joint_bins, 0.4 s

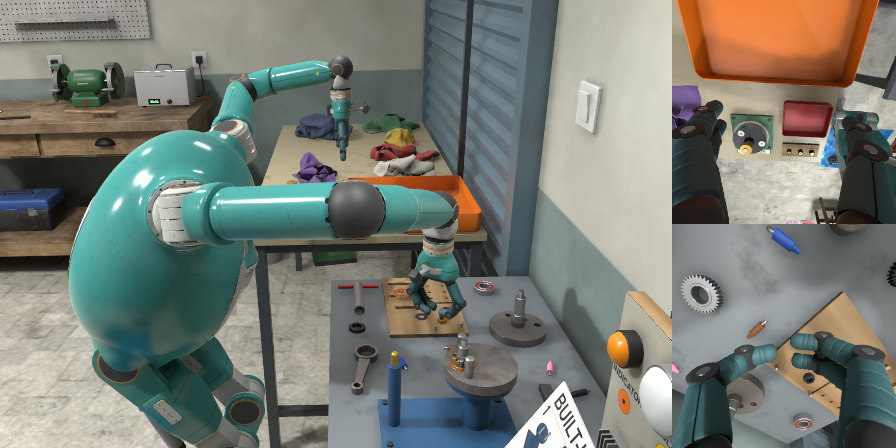R joints 119 58 -98 95 -79 70 102, 542 -148 72, 1 1 -100, -73 68 0, 13, tips 0 -16 130, 12 14 130, -12 15 130. L joints 126 122 -87 109 -72 100 -75, 362 499 252, 1 0 -100, 0 -100 0, 126, tips 0 75 145, 12 -74 147, -12 -74 147. Torso joints 395. Base. Camera 344 -1220 726, 0 92 -38, 100 -1 -2

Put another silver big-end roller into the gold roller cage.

125 111 130 115 128 129 125 27 128 128 128 128 128 128 128 128 128 128 128 128 128 128 128 128 255 128 128 128 128 128 128 128 128 128 128 128 128 128
